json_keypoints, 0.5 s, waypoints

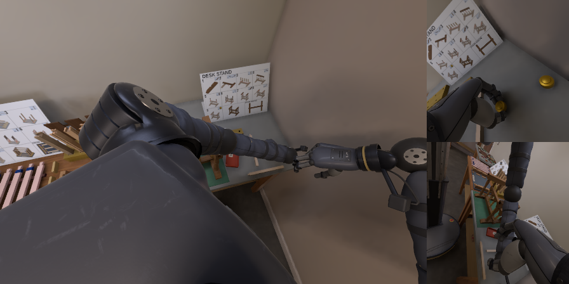R 420 1 326, -1 3 -100, -51 86 3, 47, tips 15 16 124, 23 78 125, 6 78 125, -10 40 66, -21 39 59. L 550 175 12, 1 1 -100, -37 -93 -2, 19, tips 14 -27 125, 24 -62 125, 6 -61 125, -10 -41 58, -21 -39 54. Base. Head 54 61. Camera 88 52 801, 28 39 -88, 81 -59 0
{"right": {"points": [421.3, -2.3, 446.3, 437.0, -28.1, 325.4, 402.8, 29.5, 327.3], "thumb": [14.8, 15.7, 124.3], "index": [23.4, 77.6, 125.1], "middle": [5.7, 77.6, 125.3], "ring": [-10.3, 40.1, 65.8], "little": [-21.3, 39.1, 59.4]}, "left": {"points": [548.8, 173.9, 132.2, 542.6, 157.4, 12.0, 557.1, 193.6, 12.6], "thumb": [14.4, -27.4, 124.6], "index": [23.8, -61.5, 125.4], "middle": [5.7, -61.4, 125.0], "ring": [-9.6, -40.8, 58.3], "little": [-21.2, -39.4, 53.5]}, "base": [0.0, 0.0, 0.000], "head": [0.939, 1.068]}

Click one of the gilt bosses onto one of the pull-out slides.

{"right": {"points": [421.8, -1.8, 446.1, 437.4, -27.5, 325.3, 403.3, 29.9, 327.1], "thumb": [15.5, 15.3, 124.3], "middle": [5.3, 78.0, 125.3], "ring": [-10.4, 40.1, 65.9], "little": [-21.6, 39.1, 58.7]}, "left": {"points": [558.7, 201.5, 183.5, 554.9, 192.6, 63.3, 563.8, 215.0, 63.8], "thumb": [15.4, -44.5, 120.6], "index": [22.3, -53.4, 122.7], "middle": [6.3, -54.9, 122.4], "ring": [-10.6, -42.0, 55.9], "little": [-21.3, -40.7, 51.0]}}
